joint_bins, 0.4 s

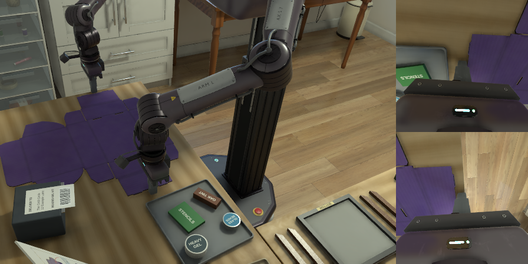R joints 56 37 -83 69 -67 -20 116, 498 -231 812, -1 0 -100, 1 -100 0, 0. L joints 51 45 -74 67 -66 -19 104, 497 324 812, 0 0 -100, 0 -100 0, 0. Torso joints 844. Base. Camera 788 1008 1623, -41 -66 -63, -88 48 7

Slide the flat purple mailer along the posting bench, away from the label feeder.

123 136 129 145 128 123 135 0 122 135 130 147 128 122 138 1 128 128 128 128
